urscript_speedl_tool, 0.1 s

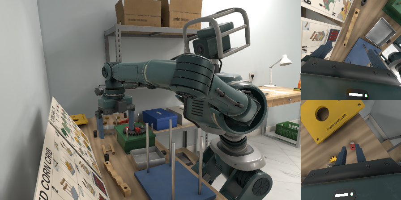R -381 381 1364, -49 87 -2, -1 1 100, 27. L -122 253 643, 0 100 1, 76 0 64, 110. Base. Camera 455, 0 22 98, 100 2 0

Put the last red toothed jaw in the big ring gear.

speedl(in_tool([0.000, 0.000, 0.000, 0.00, 0.00, 0.00]), a=5) # right
rq_move(191) # right
speedl(in_tool([0.000, 0.000, 0.000, 0.00, 0.00, 0.00]), a=5) # left
rq_move(0) # left
set_base([0.000, 0.000, 0.00])
